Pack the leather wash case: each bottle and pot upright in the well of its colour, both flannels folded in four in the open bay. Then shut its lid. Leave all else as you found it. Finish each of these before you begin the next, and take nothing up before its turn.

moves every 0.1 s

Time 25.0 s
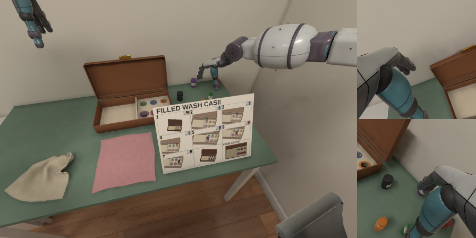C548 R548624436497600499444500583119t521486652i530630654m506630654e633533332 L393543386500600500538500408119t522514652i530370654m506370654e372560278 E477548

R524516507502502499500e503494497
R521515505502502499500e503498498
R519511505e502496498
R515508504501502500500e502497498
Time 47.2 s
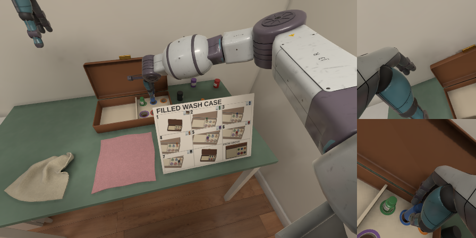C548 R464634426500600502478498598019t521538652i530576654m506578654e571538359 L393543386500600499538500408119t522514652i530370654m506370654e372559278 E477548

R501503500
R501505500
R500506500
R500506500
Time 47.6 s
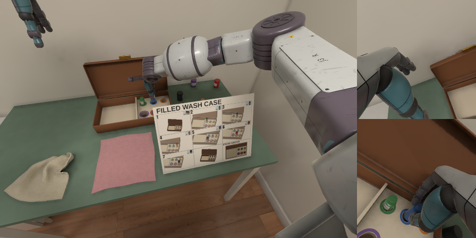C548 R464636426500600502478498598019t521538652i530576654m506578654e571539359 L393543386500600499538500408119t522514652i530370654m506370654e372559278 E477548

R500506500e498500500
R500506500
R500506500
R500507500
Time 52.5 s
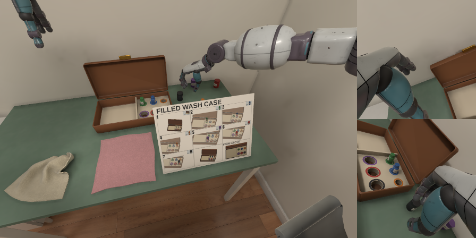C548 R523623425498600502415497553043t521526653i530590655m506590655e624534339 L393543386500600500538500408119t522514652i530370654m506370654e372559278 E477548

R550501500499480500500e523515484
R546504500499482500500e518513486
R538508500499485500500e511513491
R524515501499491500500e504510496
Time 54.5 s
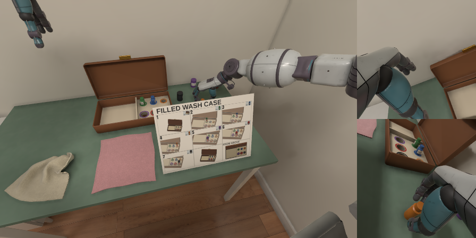C548 R541646421498600501405498531043t521526653i530590655m506590655e631548333 L393543386500600499538500408119t522514652i530370654m506370654e372559278 E477548

hold
Rt500503500i500496500m500496500
Rt500507500i500493500m500492500
Rt500510500i500490500m500490500
Rt500511500i500490500m500489500
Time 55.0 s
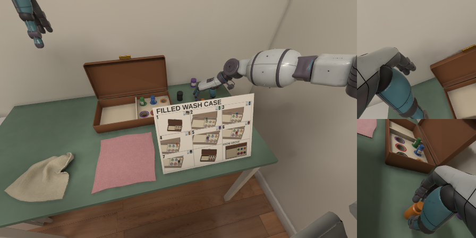C548 R541646421498600501405498531030t521533653i530583655m506583655e631548333 L393543386500600499538500408119t522514652i530370654m506370654e372559278 E477548

Rt500510500i500495500m500494500
Rt500499500i500494500
Rt501504498i500495498m500497498
Rt501511496i500491497m501495497
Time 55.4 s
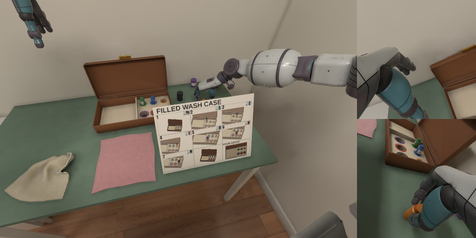C548 R541646421498600501405498531021t521535653i530577655m505577655e631548333 L393543386500600499538500408119t522514652i530370654m506370654e372559278 E477548

Rt502517495i500492497m501495498
Rt501512497i500494498m500497499
Rt501512497i499493498m500496499
hold
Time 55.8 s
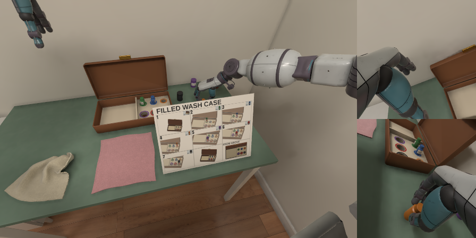C548 R541646421498600501405498531019t522537653i530577654m506577654e631548333 L393543386500600499538500408119t522514652i530370654m506370654e372559278 E477548

hold
R500490500
R500478500
R499463500t501513497i500492498m500495498
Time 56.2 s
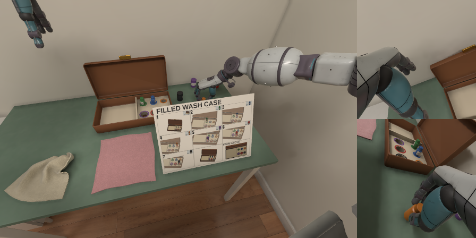C548 R541642421498600501405497531019t522537653i530577654m506577655e632546332 L393543386500600499538500408119t522514652i530370654m506370654e372559278 E477548

R498456499t501512497e507482496
R490457501500504500500e504480498
R481465503500508500500t501513496i500491497m501495498
R472480504499513499500t501512497
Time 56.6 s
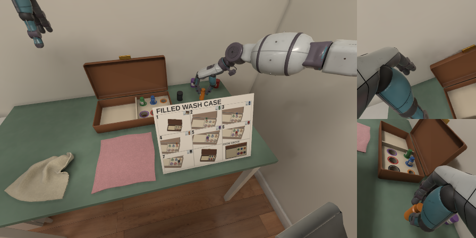C548 R537626421497600501407497536019t522538653i530577655m505577655e634539332 L393543386500600499538500408119t522514652i530370654m506370654e372559279 E477548

R467490505499516499500t501514496
R464497505500518500500t501516496i499490497m500494498
R463499505501519500500t501517495e479482515
R462500505501519500500i499489496e475482517
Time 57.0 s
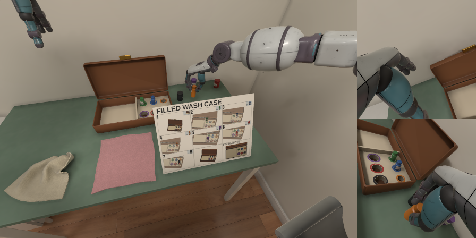C548 R526623423498600501416498554018t521538653i530577654m506577655e627534336 L393543386500600499538500408119t522514652i530370654m506370654e372559278 E477548

R461499505501519500500
R461501505501519500500
R461500506501519500500
R461500506501519500500
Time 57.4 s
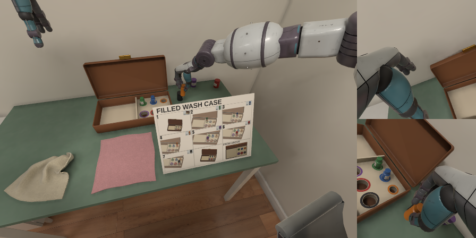C548 R508623425498600501435498576018t521538653i530577654m505577655e616529344 L393542386500600499538500408119t522514652i530370654m506370654e372559278 E477548

R461501505501519499500
R461501505501519499500e462499517
R462501505501519499500
R464501506501519500500
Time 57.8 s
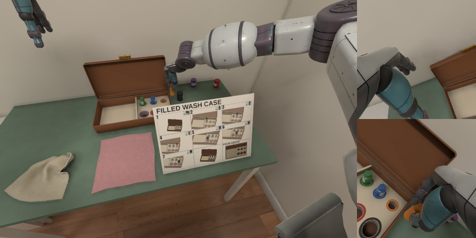C548 R493623428499600502458498591018t521538653i530577654m505577655e601530351 L393543386500600500538500408119t522514652i530370654m506370654e372559278 E477548

R467506504500518499500
R472514504500514499500
R477522504501510499500e468511509
R487528502e478513506
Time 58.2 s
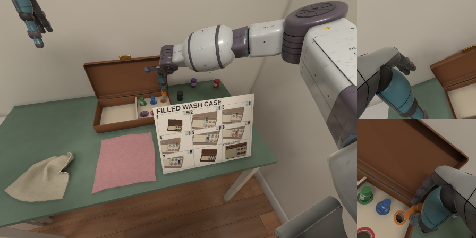C548 R481628430500600502477498597018t521538653i530577654m505577655e587533356 L393543386500600499538500408119t522514652i530370654m506370654e372559278 E477548

R495524500501502500500e489511503
R501514500
R501506499t501511497i500493498m501495498
R500500500
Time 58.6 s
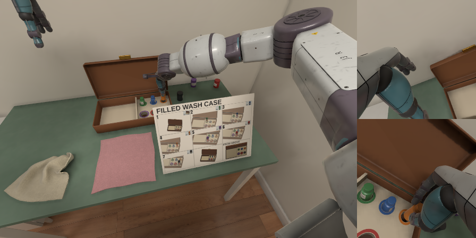C548 R480634430500600502479498598018t521538653i530577654m505577655e584536356 L393543386500600499538500408119t522514652i530370654m506370654e372559278 E477548

hold
hold
R500501500
R500503500
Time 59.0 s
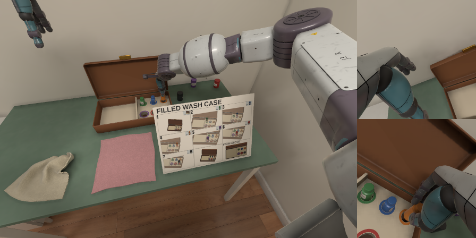C548 R480635430500600502478498598019t521538653i530577654m506577655e584536356 L393543386500600499538500408119t522514652i530370654m506370654e372559278 E477548

R500505500
R499506500
R499506500
R500505500
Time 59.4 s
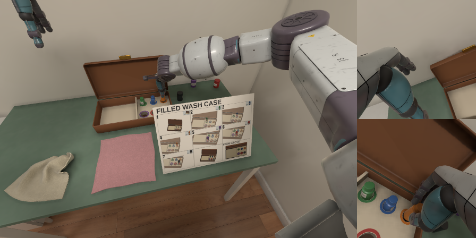C548 R479636430500600502478498598019t521538653i530577654m506577655e583538357 L393543386500600499538500408119t522514652i530370654m506370654e372559278 E477548

R500505500
R500505501
R500506500
R500505500
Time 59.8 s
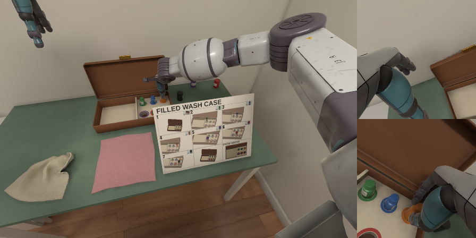C548 R479639430500600502478498598019t521538653i530577654m506577655e583539357 L393543386500600499538500408119t522514652i530370654m506370654e372559278 E477548

R500505500
R500505501
R500506500
R500506500
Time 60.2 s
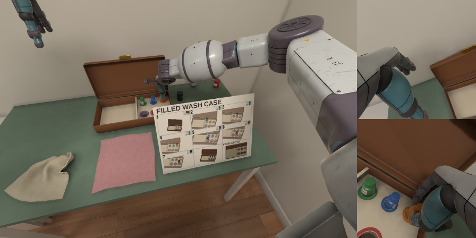C548 R479641430500600502478498598019t521538653i530577654m506577655e582540357 L393543386500600499538500408119t522514652i530370654m506370654e372559278 E477548

R500506500
R500505500
R500505500
R500505500
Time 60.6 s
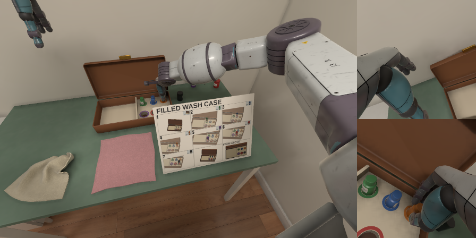C548 R479644430500600502478498598019t521538653i530577654m506577655e582542357 L393543386500600499538500408119t522514652i530370654m506370654e372559278 E477548

R500505500e499500500
R500505500e497499501
R500500500t501513497i499492498m500494498e500501500
Rt501514496i499491497
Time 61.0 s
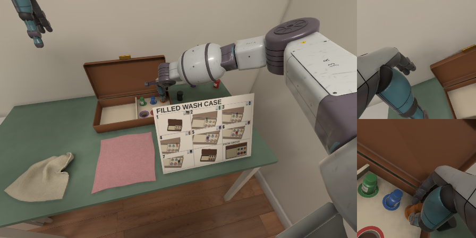C548 R479644430499600503478497598019t521538653i530577654m506577655e581542357 L393542386500600499538500408119t522514652i530370654m506370654e372559278 E477548

hold
hold
hold
hold
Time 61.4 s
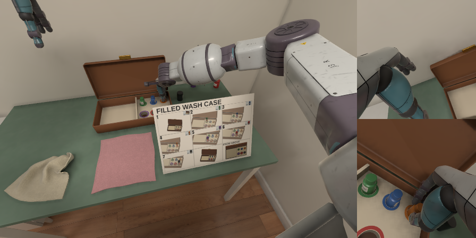C548 R479644430500600502478498598018t521538653i530577654m505577655e582542357 L393543386500600499538500408119t522514652i530370654m506370654e372559278 E477548

Rt501511497i500493498m501495498
Rt500504499i500497499m500498499
Rt500499500i500501500m500501500
hold
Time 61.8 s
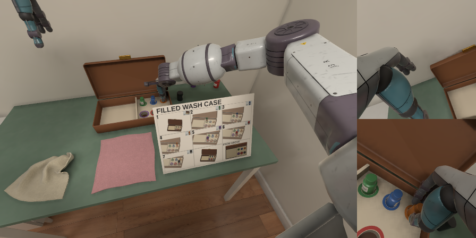C548 R479644430500600502478498598021t521536653i530578654m505578655e582542357 L393543386500600499538500408119t522514652i530370654m506370654e372559278 E477548

Ri500501500m500501500
Rt500499500i500501500m500501500
Rt500497500i500503500m500503500
Rt500493500i500507500m500508500
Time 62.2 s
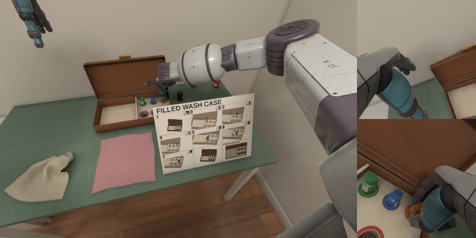C548 R479644430500600502478498598026t521534653i530581654m505581655e582542357 L393543386500600499538500408119t522514652i530370654m506370654e372559278 E477548

hold
Rt500497500
hold
Rm500500499
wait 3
R500490500t500498500i500503500m500502500
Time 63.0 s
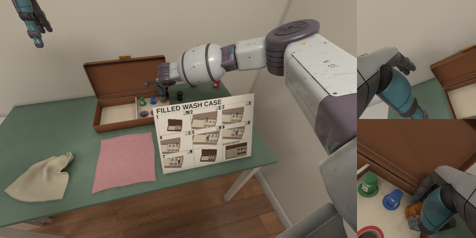C548 R479644430500600502478498598036t521530653i530586654m505587654e582542357 L393543386500600499538500408119t522514652i530370654m506370654e372559278 E477548

R500478499t500494500i500506500m500506500
R501462499t500493500i500507500m500506500
R505456498500501500500i500504500e513476497
R515459495500505500500e519476495
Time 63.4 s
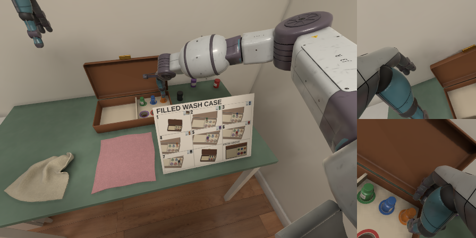C548 R480634429499600503479497598048t521524653i530592655m505592654e586536356 L393543386500600499538500408119t522514652i530370654m506370654e372559278 E477548

R527469491500510501500e525482493
R539486487500515501500e533491490
R546494486500517502500e534497489
R548500488500518501500e534501488
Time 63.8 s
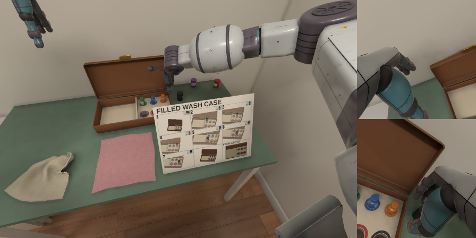C548 R494623425498600504497496600050t521523653i530593655m505593654e598532352 L393543386500600499538500408119t522514652i530370654m506370654e372559278 E477548

R547501493500519501500e529502489
R543502503500519501500e520502492
R538502513500519501500e512502495
R532501522500519501500e502502499
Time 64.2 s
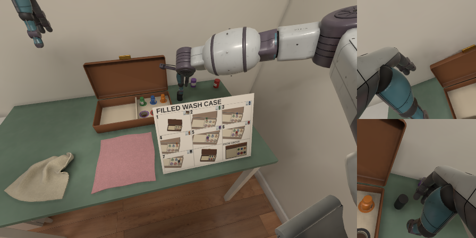C548 R509623424496600505520495598050t521523653i530593655m505593654e607532349 L393542386500600500538500408119t522514652i530370654m506370654e372559278 E477548

R527501527500519501500e496503502
R523501533501519501500e489503505
R520502539501519501500e482505508
R517499545501519502500e477504509
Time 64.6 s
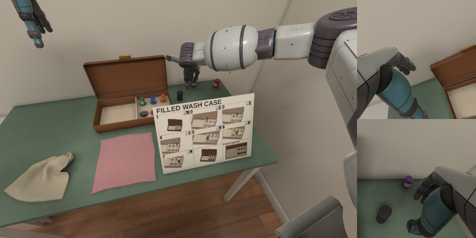C548 R521623438495600507548496588050t521523653i530593655m505593654e604534350 L393542386500600499538500408119t522514652i530370654m506370654e372559278 E477548

R517499548501519501500e471505511
R517500549501519501500e468508511
R516501549501519501500e463509512
R516501549502519501500
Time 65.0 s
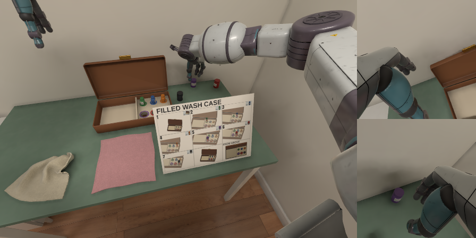C548 R528624458494599508569498572050t521523653i530593655m505593654e592537354 L393543386500600500538500408119t522514652i530370654m506370654e372559278 E477548

R515504546502518501500
R513513538502514501500
R508521528502510500500
R505527515
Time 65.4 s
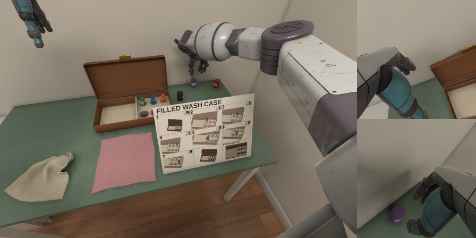C548 R534628473494599510583499556050t521523653i530593655m505593654e576544358 L393543386500600499538500408119t522514652i530370654m506370654e372559278 E477548

R501525506
R500515501
R499506500501500500500
hold
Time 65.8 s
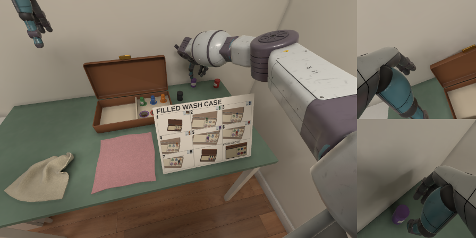C548 R534635474495599511583498555050t521523653i530593655m505593654e572548358 L393543386500600499538500408119t522514652i530370654m506370654e372559278 E477548

hold
hold
R500500500
Re500495500
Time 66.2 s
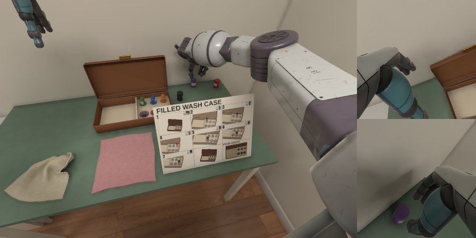C548 R534635475495599511583498555050t521523653i530593655m505593654e572548358 L393543386500600499538500408119t522514652i530370654m506370654e372559278 E477548

Re497490501
Re494486502
R500500500e493484501
Re492483501
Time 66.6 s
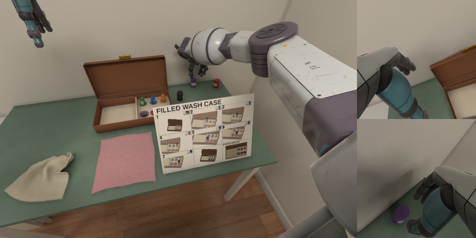C548 R534634475495599512583498555050t521523653i530593655m505593654e570544359 L393542386500600499538500408119t522514652i530370654m506370654e372559278 E477548

R500500500e491483501
Re489484501
Re489485501
hold
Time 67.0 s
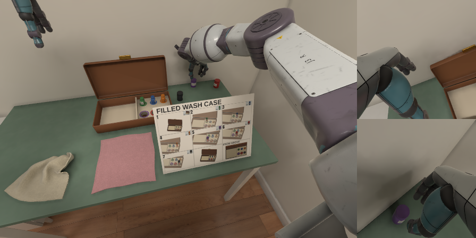C548 R534635475495599512583498555050t521523653i530593655m505593654e567537359 L393543386500600499538500408119t522514652i530370654m506370654e372559278 E477548

hold
hold
hold
hold
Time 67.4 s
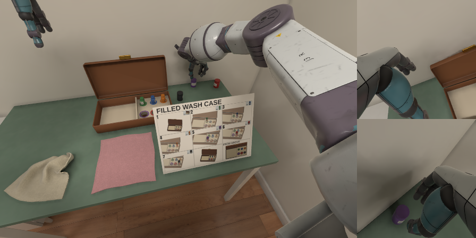C548 R534634474495599512583498555050t521523653i530593655m505593654e566536359 L393542386500600499538500408119t522514652i530370654m506370654e372559278 E477548

hold
R495505505
R491511510e484521499
R489519511e480532499
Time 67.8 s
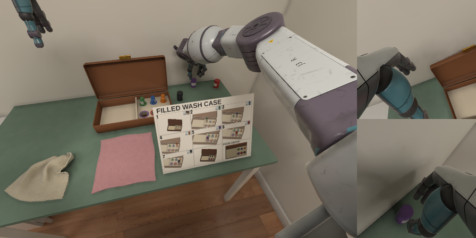C548 R532637477495599511583498555050t521523653i530593655m505593654e562540360 L393543386500600500538500408119t522514652i530370654m506370654e372559279 E477548

R492523510e481533498
R496524506
R498521502
R500511500
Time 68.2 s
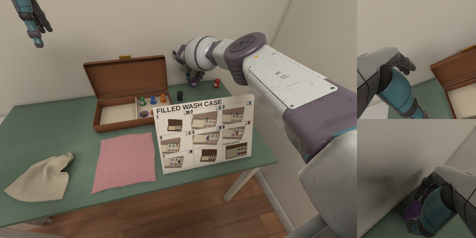C548 R530645479495599511583498555050t521523653i530593655m505593654e556551358 L393543386500600499538500408119t522514652i530370654m506370654e372559278 E477548

hold
R500500500
hold
hold
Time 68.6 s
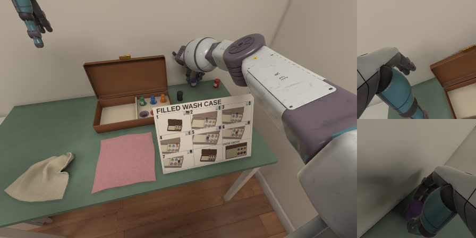C548 R530646479495599511583498555050t521523653i530593655m505593654e555552359 L393543386500600499538500408119t522514652i530370654m506370654e372559278 E477548

hold
Rt500502500i500499500m500499500
Rt500505500i500495500m500496500
Rt500508500i500492500m500492500
